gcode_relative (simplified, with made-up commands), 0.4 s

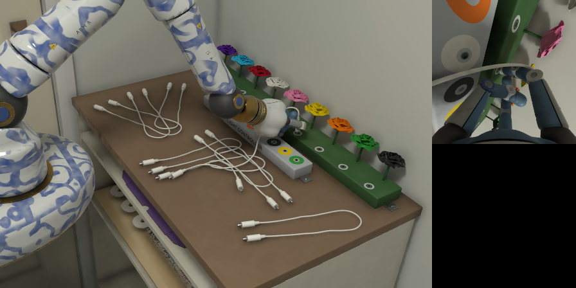R 705 -79 900, 85 5 -53, 53 -16 83, 18, tips 0 28 103, 13 -2 144, -4 8 142. Base. Camera -67 -922 1585, 45 70 -55, 85 -52 4

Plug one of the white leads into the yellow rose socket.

G91 G1 X-0.7 Y-0.4 Z-1.3 A0.0 B0.0 C0.0 S14.2
